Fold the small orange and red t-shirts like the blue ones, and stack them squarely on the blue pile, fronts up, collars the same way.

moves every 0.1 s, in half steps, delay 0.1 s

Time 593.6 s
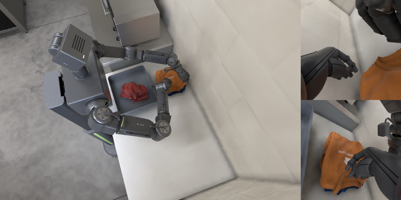C567 R514773394505600503531496595000t513556595i520549604m503538602r489549603l476549592e502714297 L549772406525596510441507580000t512454602i520457603m503457603r489452603l476451593e454724432

R504514509510484502500t497464506m499521502r501514499 L496514507511506513500t499527502i501481501m501482501r500485499
R506514510510484502500t500483501i499505500m501510500r501508499l501508499 L496516509513506514500t501512499m501491500l501492499
R504516507512482501500t502494500m501504499 L496518509513508515500t501504499i498497500l501496499
R505516505512482501500i498500500 L496518507513508515500t501501499i497499500
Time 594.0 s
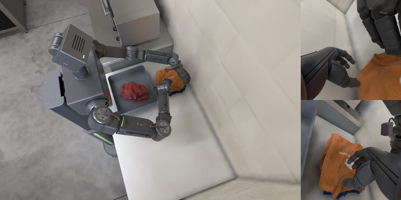C567 R515775396503600507525493597040t509513605i521567605m502565605r489566602l476567592e503714298 L549774407520597514443500582040t510487606i522434604m503434605r489434603l476434593e456722431

R501518502512484501500 L497518503511506513500
R502518500t501500500i499500500 L496520501508504510500t501500499m501500500
R500520500504494499500i499500500 L496520499505502505500i499500501
R498520500 L496520501
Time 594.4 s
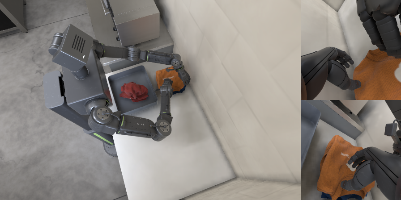C567 R516778397502599513516487598042t511512605i519567605m503567605r489567602l476568592e503714298 L549777408514597519446491584042t511488605i519433604m503433605r489433602l477431592e460720428

R496520501 L496520501t501501500i499500501
R498520501t501500499i499500500 L496520499i499500500
R498520500 L496520499
R498522500t501500500 L496520499
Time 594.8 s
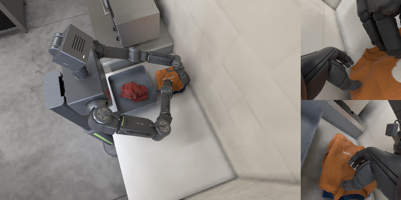C567 R516781397502599514515486598042t512512604i518567605m503567605r489567602l476568592e502715299 L548781408512597520447490584043t512488605i518433605m504433605r489433602l477431592e461720425

R498522500 L496520499
R496522499 L498520500
R496522499 L498520500
R496522499 L496520499
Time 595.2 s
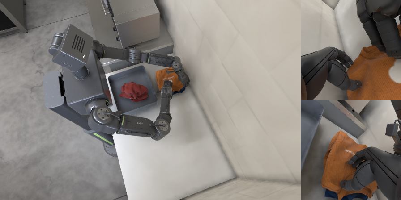C567 R516784397502599514515486598042t512512604i518567605m503567605r489567602l476568592e501716300 L548784408512597520447490584043t512488605i518433605m504433605r489433602l477431592e461720424

R498520500 L496518499
R498516500 L496516499
R498516500 Lt501499500
hold
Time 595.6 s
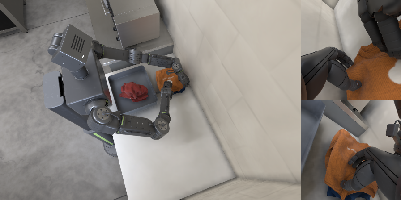C567 R516787397503599514515486598042t512512604i518567605m503567605r489568602l476568592e501717301 L549786408513597519447491584043t512489605i517435605m504433605r489433602l477431592e463719421

Li501498501
Rm500499501 Li502497501
Rt503500501
Rt505500501i500500501 Li502502501
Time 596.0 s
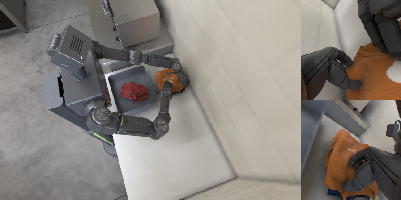C567 R516787396503599513515487598043t509511604i518567605m503567605r489568602l476568592e501717301 L549786407514597519447491584043t513487605i517431605m504433605r489433602l477431592e463718421

Rm501500500
Rt507501501 Li501506501
Lt500499500i500502501r500501500l500501500
Rt506502501m500501500 Lt500493499i499503500m500501500r500503500l500503500
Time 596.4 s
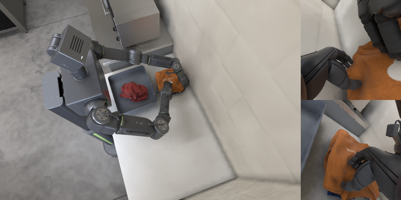C567 R516787397503599513515487598043t511510604i518567606m504566605r489568602l476568592e501717301 L549787407514597518447492584044t513488605i518430605m504433605r489433602l477431592e463719421

Lt500488498i499505499m500503500
Rt502505500i500497499m499498500r500496500l501497500 Lt500486498i500507500m500504500r500503500l500503500
Rt501512499i500493499m499496500r500493500l501494500 Lt500492499i500506500r500503500l500503500
Rt502520497i500489498m500494499 Lt500498500m500502500r500504500l500503500
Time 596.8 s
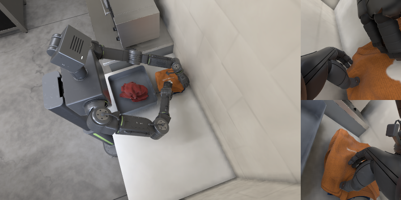C567 R516787396502599513515487598045t512509605i518566606m504566605r489567602l477568592e501717301 L549787407513597518447491584033t513478603i517431605m504435605r489436602l477434592e463719420

Rm500494499r500495500l500496500 L496512507t500501500m500502500l500503500
Rt501515498i500495499r500496500l500496500 Lt500502500i500504500r500503500l500503500
Rt501511499i500499500r500496500l500496500 Lt500502500
Rt501509500r500496500 Lt500502501
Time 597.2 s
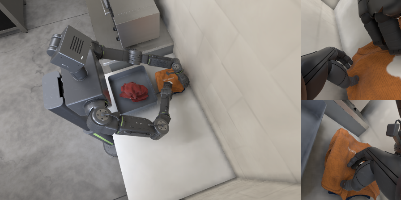C567 R516787396502599513515487598035t512512604i518558604m503562605r489559602l477561592e501717301 L549787407513597519447491584030t513478603i517433605m504438605r489440602l477439592e463718420

Rt500507500i500501501m500498500l500498500 Lt500502501i501503500
Rt500506500 Lt500502501m500500501
Rm500499500l500499500
Rt500506500i500501500r500499500l500499500
Rt500505500 Ll500501500
Ri500502500 Lr500501500
L494508509
R500508502 L494500509
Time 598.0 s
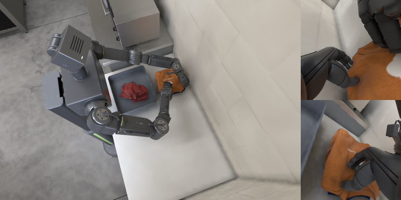C567 R516787396502599513515487598036t512511605i518558605m503561605r489556602l477557592e501717301 L549787407513597519447491584031t513479604i517432605m504438606r489441602l477440592e463718420

R500506502t500504500 L493494511
R498504501 L493492513
R498504501 L493494513
L494500509
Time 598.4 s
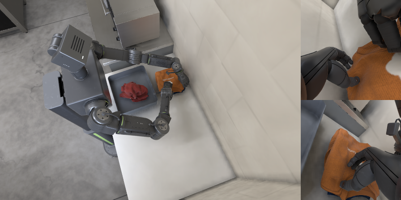C567 R516787396502599513515487598036t513511605i518559605m503561605r489556602l477557592e501717301 L548786408513597519447490584032t513479604i518432605m504438606r489442602l477440592e462719422

L495506505
hold
L498506501
hold
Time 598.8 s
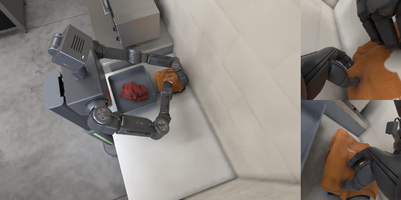C567 R516787396502599513515486598036t512511605i518559605m503561605r489556602l477557592e501717301 L548786409513597519447490584031t513480604i518434605m504438606r489442602l477440592e461720423

hold
hold
hold
Rt501507499i500499500 Lt500497499i500503500m500502499
Rt502523496i500491499m500495499 Lt501482495i500511499m500506498
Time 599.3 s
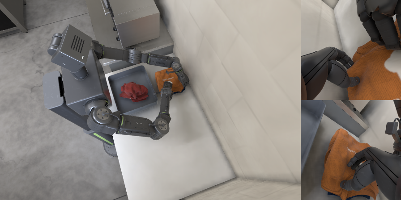C567 R516787396502599513515486598036t512511605i518559605m503561605r489556602l477557592e501717301 L548786409513597519447490584031t513480604i518435605m504438606r489442602l477440592e462719423

Rt504539487i499482495m500490497 Lt504466486i499520496m500510497
Rt507550474i499476490m500485495r500499500l500499500 Lt506459474i499527491m500513495r500501500l500501500
Rt506537477i499478490m500485495r500495500l500495500 Lt505470479i499522492m500512496r500504500l500504500
Rt504522486i501480491m501488497r500494500l500493500 Lt504476483i500522492m500512497r500505500l500505500
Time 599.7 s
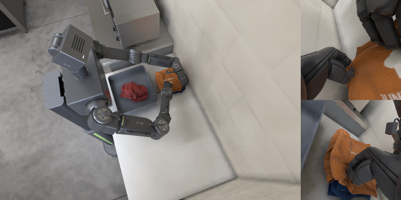C567 R516787397502599514515486598000t513543596i515550603m503550602r490554602l477557592e501718301 L548787409513597519447490584000t514457597i516445603m503445603r489443602l477441592e462719423

Ri501477490r500494500l500493500 Li501522491m501512496
Rt504520486i499475489m500493499r500494500l500494500 Lt505476482i502524490m501513495r500504500l500504500
Rt505521485i500474488m500493498r500494500l500495500 Lt505475481i502525490m501513495r500504500l500504500
Rt505523483i499473487m500493498r500494500l500496500
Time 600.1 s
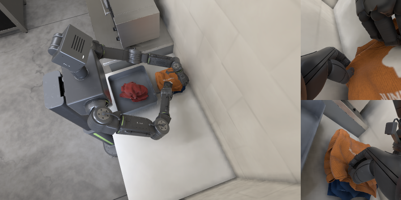C567 R516787397502599514515486598000t514545597i517550604m504542601r489548603l477548592e501718301 L548787409513597520447490584000t514456598i515445604m504447604r489448603l477446592e462719423

Rt505524482i499472486m501493498r500495500l500496500 Lt505474480i502526489m500514494l500502500
Rt505524481i498471485r500496499l500496500 L496502501t505473479m500514494r500502499l500502500
Rt505522482i498472485m500493497r500497499 Lm500514494
Rr500497500l501498499 Li502527488m501514494r500502500
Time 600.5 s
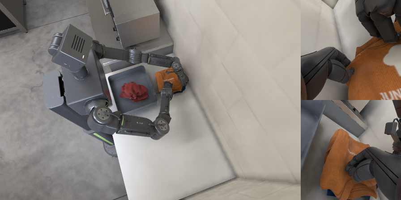C567 R516787397502599514515486598000t514549596i519543604m505539601r489541602l476543592e501718301 L548787409513597519447490584000t514456598i515445605m503448605r489451602l477450592e462720423

Rt499484509i499504502m498506504l501497499 Lm501515494l500501500
Rt500487509m500501504r500497500 Lt506472478l500501500
Rt501489508m500500503 Li501528487m501515493r500501500l500501500
Rt501491506m500498502 Ll500501500
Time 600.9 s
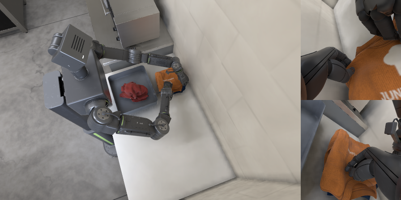C567 R516787397502599514515486598000t512548599i518545605m503539604r489539602l477540591e501718300 L548787409513597520447490584000t515456598i516445605m503449605r489452602l477451592e462719423

R500500502500500500500t501493505i499502500 L498500501r500501500
Rt502499501i499495498m500498499
Rt504515490i498484493m501493496
R498502500t507531476i497473486m502488492
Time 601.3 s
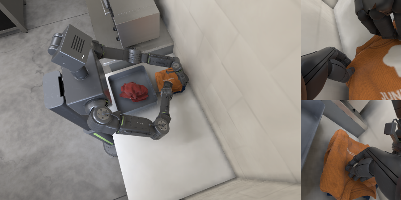C567 R516786397502599514515485598000t512549600i518546605m503538605r489538602l477540591e501717300 L548787409513597519447490584000t515456598i516445605m503449605r489453602l477451592e462719423

Rt508534471i497471484m502486491
Rt507532473m501488493
R496496499t508525477i497477486 L496496499
R496484499t508522480m501493496 L496484501m501515493
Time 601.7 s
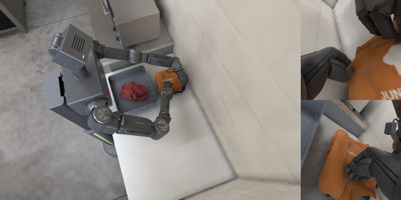C567 R516787397502599514515486598000t511559595i518539603m504532601r489538602l477540591e501718300 L548786409513597519447490584000t515456598i516444605m503449605r489453602l477451592e462720423

R498472501 L495470503
R497460503i497479487 L495460505
R497454505 L495456505t505472477i500529486l500501500
R495454505 L495454503r500501500
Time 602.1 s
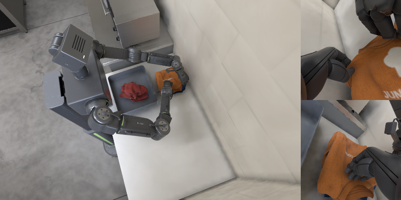C567 R516783397502599514515486598000t511558595i518538603m504531601r489538602l477540591e501717300 L548783410512597520447490584000t515456598i516444605m502450605r489453602l477452592e460720425

R495454505 L495454505
R495456503 L495454503t504472477
R497458503t502488506i499500501m499508503r500504500l500504500 L495458503m502513493
R497470503t502486506i500501502 L496470501
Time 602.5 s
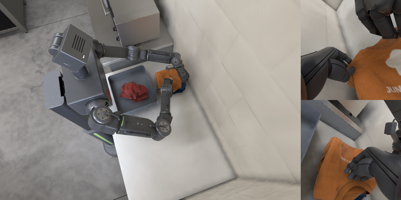C567 R516776398502599514515486598000t511558595i518539603m504531601r489538602l477540591e503714298 L548776411513597520447490584000t517455598i519444605m502451605r489454602l477452592e459720429

Rt501485506i500501501m499508503 Li498530486
Rt500486506i500498499
R496498499t500485507i500499498m498508503
Rt499484508i501500498m498509504
